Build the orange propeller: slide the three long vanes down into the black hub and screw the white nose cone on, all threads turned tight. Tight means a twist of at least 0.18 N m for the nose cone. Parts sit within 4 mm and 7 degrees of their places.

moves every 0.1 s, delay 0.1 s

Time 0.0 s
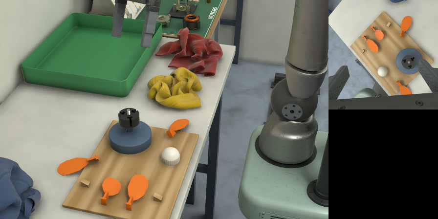C536 R480623482481590461442522579110e581581501

hold
R499500499501497502500
R497500498503493505460
R495500497507485510460
R492500495511475517460
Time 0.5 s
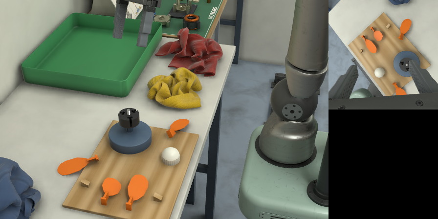C536 R479623481479591463435515574070e581581501

R489500492515467521460
R487500491520462522479
R485500490524459522500
R485500490527458520500
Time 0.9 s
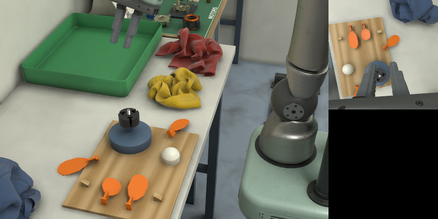C536 R473623477466590475407471521020e583581500

R486504491529458517500
R486510491530459515500
R486521491532459512500
R486533490534459509500
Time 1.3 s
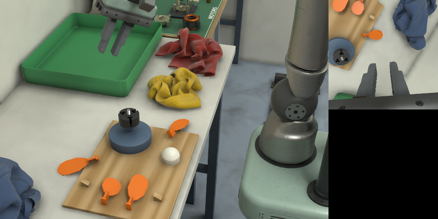C536 R467628473456589492427459446020e581581500

R485542490536460506500
R486545491537461502500
R486547491538461498500
R486547491539462495500
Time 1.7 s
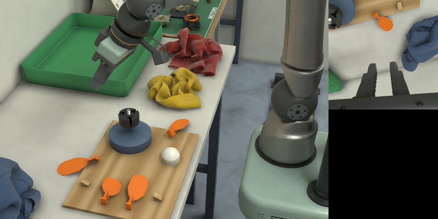C536 R461647469451586513478502403020e570582499

R487548491538465492500
R488548492534470489500
R491547494526478490500
R494547497517487493500
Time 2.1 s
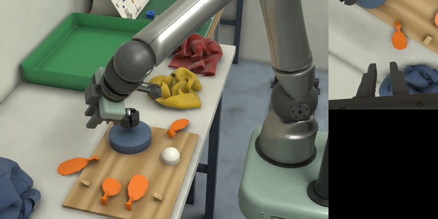C536 R455669465452581533526549417020e550586496

R497545499509493496500
R499541500
R501533500
R500522500
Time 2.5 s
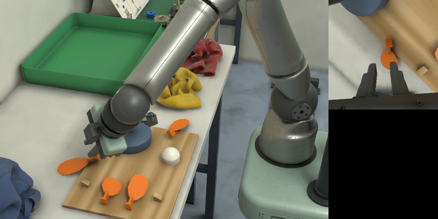C536 R455687465453580537533555423020e540591493

R500511500
hold
hold
R500500501
R499501502498501500500
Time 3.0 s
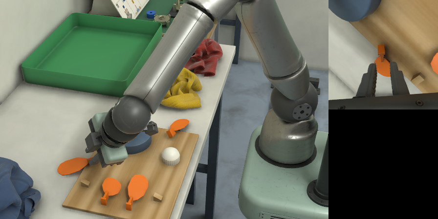C536 R455690465453580537532554422020e539591492

R497502502496501500500
R495504503496501500500
R494507505496501500500
R493509505
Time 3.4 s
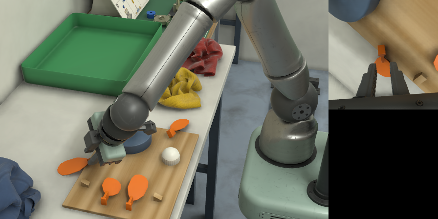C536 R454691466454582534531551420020e538591493

R495510504
R496508502
R498504502
R499501501
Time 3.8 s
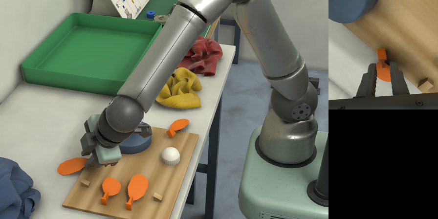C536 R451695467454583532531549419020e536593493

hold
R500500500500500500480
R500500500
hold
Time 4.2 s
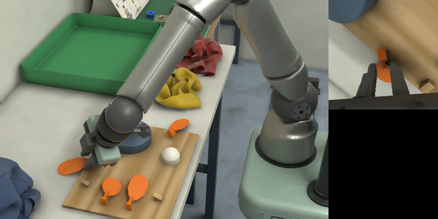C536 R451695468454583532531549419012e536593493

hold
hold
hold
R500494500
R500487500
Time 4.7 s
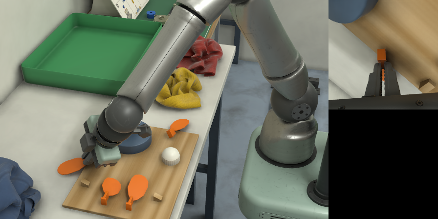C536 R451695468454583532531549419004e536593493

R502475502499502501500
R503465505496504502500
R508457514491508504500
R514457523487514506500
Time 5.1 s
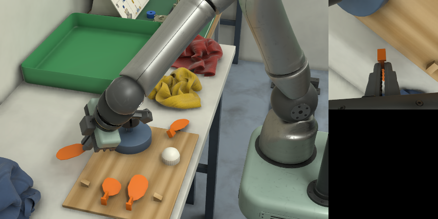C536 R452682469453583530526546415004e542589495

R520464532481520508500
R523475538477523509500
R523486538478523508500
R519495532482520506500
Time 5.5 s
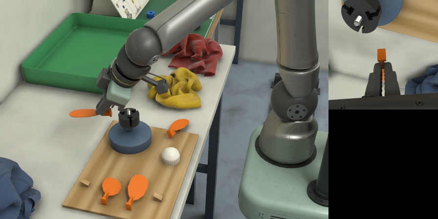C536 R462668486450585519489515402004e570582501

R513499522487514504500
R508500513492509503500
R503501506496504501500
R501501502499501500500
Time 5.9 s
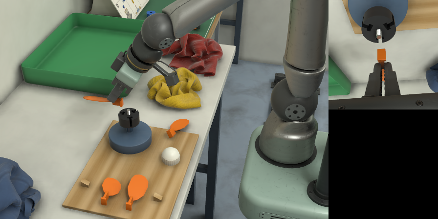C536 R466668493449585514473500404004e578581500

hold
hold
R500501500
R500503499501500500500
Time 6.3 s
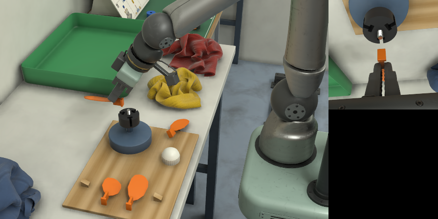C536 R466668493449585514473500404004e578581500

R500507499
R500510500
R500511500
R500511500
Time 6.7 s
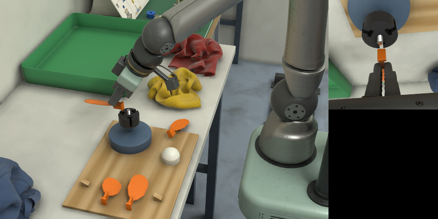C536 R466671493449585515473501404004e576581501

R500509500
R500505500
R500502500
R500501500
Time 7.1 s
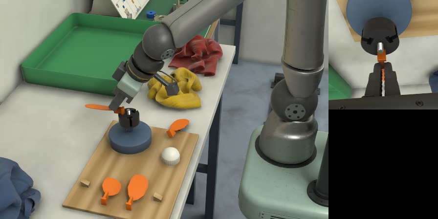C536 R466674493449585515473501404004e574581501

hold
hold
R500503500
R500506500
R500508500
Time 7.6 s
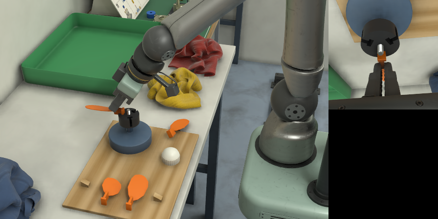C536 R466675493449585515473501404004e574581501

R500508500
R500506500
R500504500
R500502500
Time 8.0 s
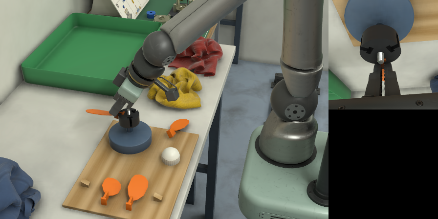C536 R466678493449585515473501404004e572582501

hold
hold
R500501500500500500516
R500500500
hold
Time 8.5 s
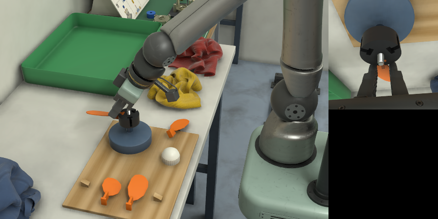C536 R466679493449585515473501404020e572582501

hold
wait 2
R500495500
R500489500
R501482500499501500500
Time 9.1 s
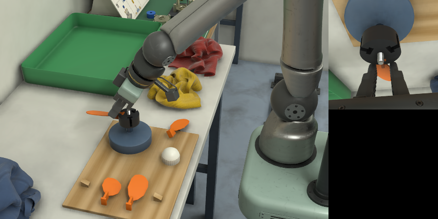C536 R466678493449585515473501404020e572582501

R502479501496502500500
R506485502489506502500
R511493503482511503500
R516498505474517502500
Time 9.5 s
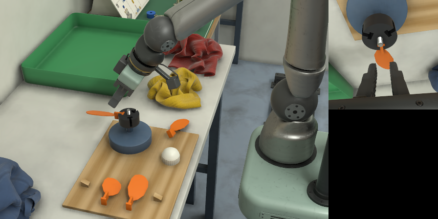C536 R468670493448585510469493405020e579581500

R520499506467521500500
R522500506463523496500
R524500506460524491500
R524500506460525484500
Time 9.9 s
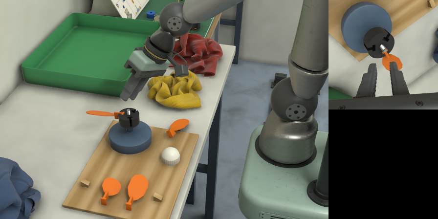C536 R476670496449585486443454432020e588582502

R523499505461524479500
R523500505464523473500
R524501507466522467500
R524505507470520460500
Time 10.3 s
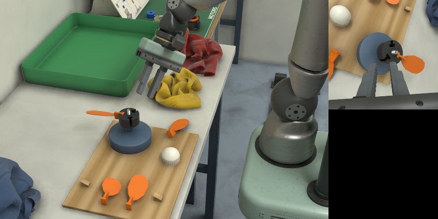C536 R488669499466580450409459496020e583581505

R523510506474518456500
R521519505481514456500
R519528505487510459500
R513533504493506470500
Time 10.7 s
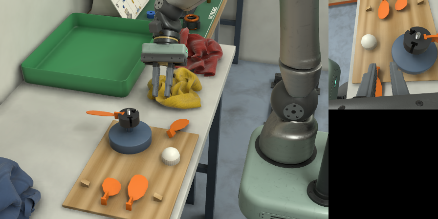C536 R497674502495571429404517523020e567582509

R508533503497503481500
R504525501499501490500
R501516500
R501507500500500500500
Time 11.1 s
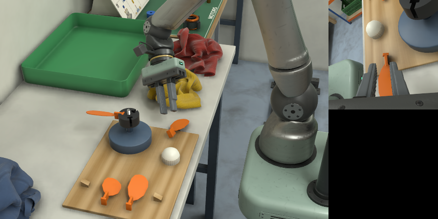C536 R501688503513564424417550527020e548587514

R500502500
hold
hold
R500502497500500501500
R501505493
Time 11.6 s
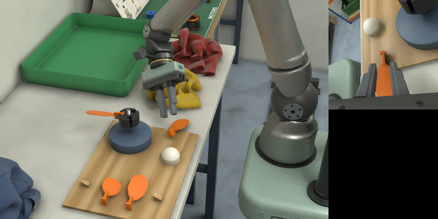C536 R501689503513564424417549527020e548588514

R501509488
R502511486
R502509488
R501506493
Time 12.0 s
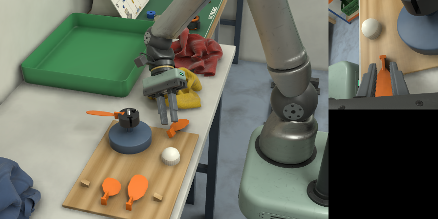C536 R502693497513564424417549527020e547588513

R500503497
hold
hold
R500500500500500500480
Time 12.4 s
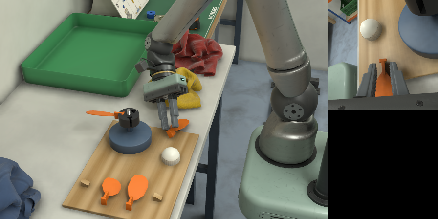C536 R502694496513564424417549527020e546588513

hold
hold
hold
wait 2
R500493500
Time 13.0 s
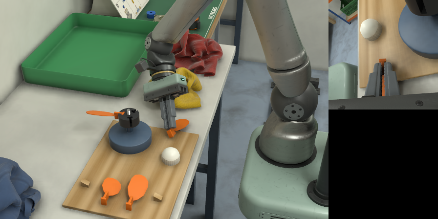C536 R502694496513564424417549527004e546588513

R500484500500500501500
R496471500503503504500
R490460500506507507500
R481457499513513512500
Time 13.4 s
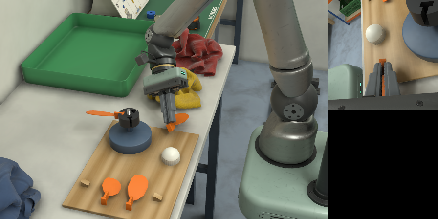C536 R501687496509565425416546529004e554585511

R470461499520518517500
R466472498523520516500
R465485499522520513500
R472494499516515509500
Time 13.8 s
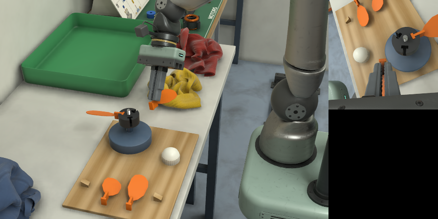C536 R488670496474583451422512562004e583581504

R483498499509509504500
R491501500504504501500
hold
hold
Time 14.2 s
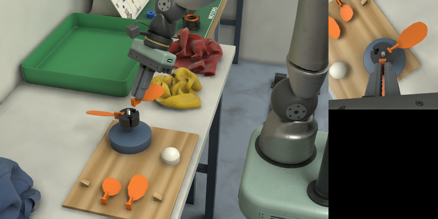C536 R481669495464586465430499571004e584581504

hold
hold
hold
R501501500
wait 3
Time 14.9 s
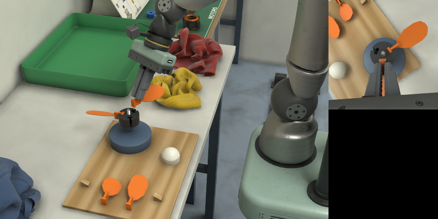C536 R481669495464587465429499571004e584581504

R499501500501501501500
R498503500502501501500
R499505500
R500507500
R500508500
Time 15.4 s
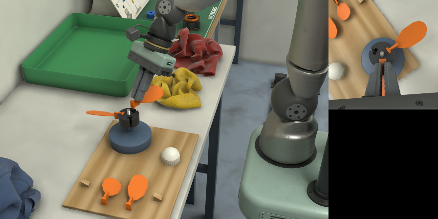C536 R481671495463587467430498571004e583581503

R500508500
R500506500
R500503500
hold
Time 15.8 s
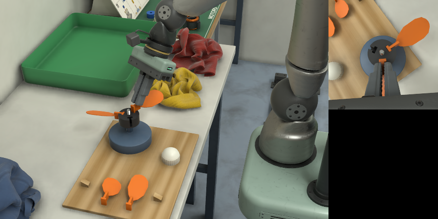C536 R481674495463587467430498571004e582581504

hold
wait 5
R500503500
R500506500
R500507500
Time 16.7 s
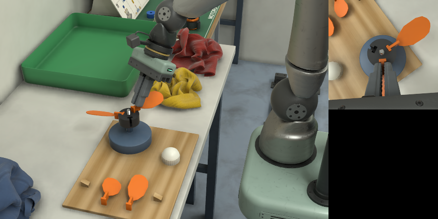C536 R481675495463587467430498572004e581581504

R500507500
R500506500
R500505500
hold
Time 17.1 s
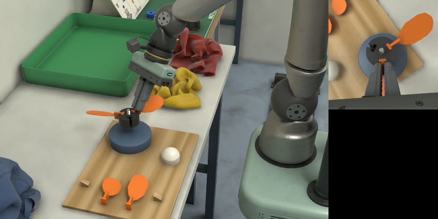C536 R481678495463587467430498571004e580581504

hold
R499500500500500500516
hold
R500500500
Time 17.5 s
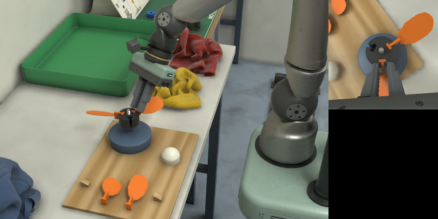C536 R481678495463587467430498572020e580581504

hold
hold
hold
R500494500
R500487499
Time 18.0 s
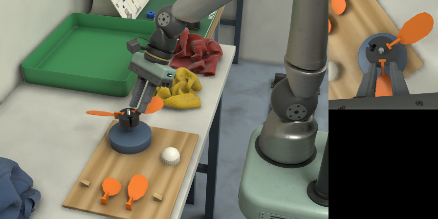C536 R481678495463587467430498572020e580581504

R500481497
R500479493500498500500
R500486483500495499500
R499494472501492499500
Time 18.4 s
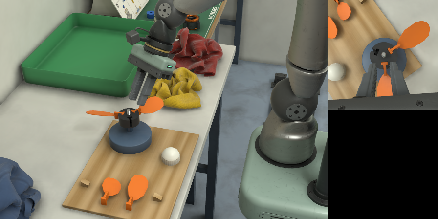C536 R481669493464587466429498570020e584581503

R499499459501489499500
R500500451500487499500
R500501448500486499500
R500501447499486499500
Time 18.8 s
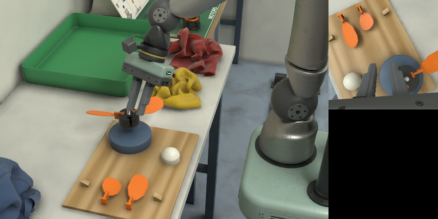C536 R481669477471588462419498559020e581581503

R500501447499486500500
R499504448499486500500
R500513451498487500500
R500523457498489500500
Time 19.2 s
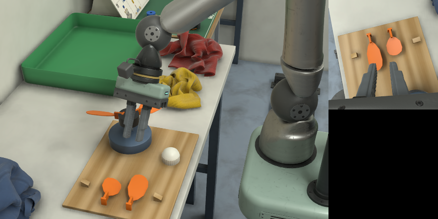C536 R481671451482588455407499537020e569582500

R500531468498492500500
R500534480499495500500
R500527491
R500516498
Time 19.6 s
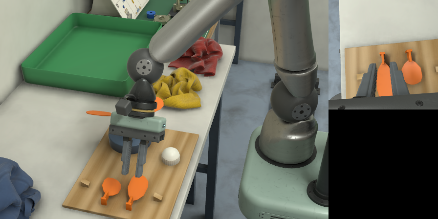C536 R481683439487587452404500527020e559584498

R500507501
R500502501
hold
hold
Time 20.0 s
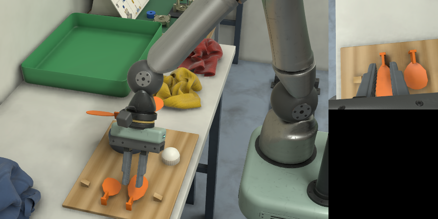C536 R481687438486587452404500527020e556584497

R500503499500499500500
R499507497
R498512494499500500500
R498515492
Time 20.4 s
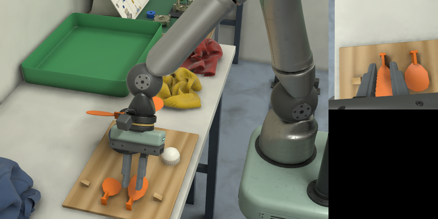C536 R480690437487586451404500527020e554585497

R498513493
R498508495
R499503498
hold
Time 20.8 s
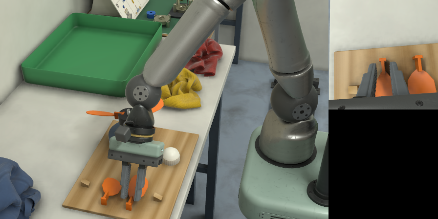C536 R480694434487586451404500527020e550586496

hold
R500500500500500500480
hold
hold
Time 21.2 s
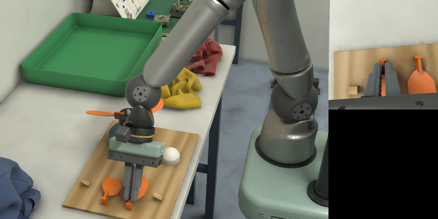C536 R480694434487586451404500527004e550586496

hold
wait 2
R500494500
R500485501501499501500
R500472502502497503500
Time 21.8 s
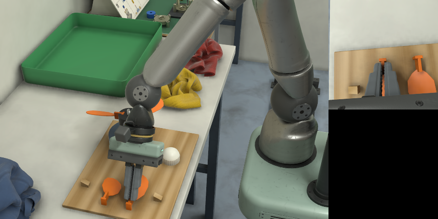C536 R480693434487586451404500527004e551586496

R500461503503494506500
R500457508507486513500
R500460514512477520500
R500471518518469525500
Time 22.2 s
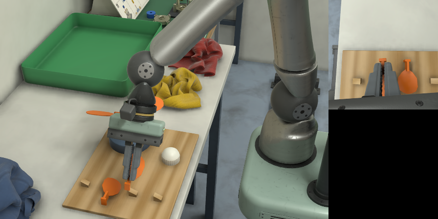C536 R480678436482587455402488515004e562583498

R499483521523464527500
R499493522526461525500
R499498522529460521500
R499501522531460517500
